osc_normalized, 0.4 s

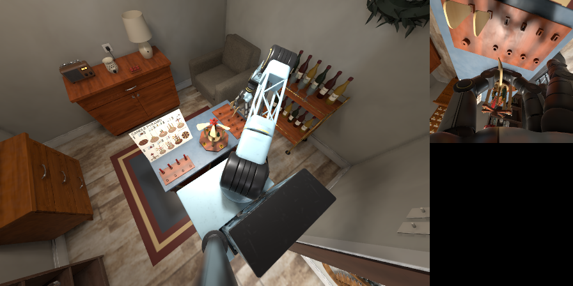R 608 -510 196, 6 37 -93, -96 -22 -15, 0, tips 0 -13 175, 30 100 174, 0 7 177, -30 100 175. Camera -6 165 1150, 40 -28 -87, -57 -82 0

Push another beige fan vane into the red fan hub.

[-0.180, 0.335, 0.257, 0.514, -0.338, 0.283, 1.00, 0.000, 0.000, 0.000, 0.000, 0.000, 0.000, 0.000, 0.000, 0.000, 0.000, 0.000, 0.000]
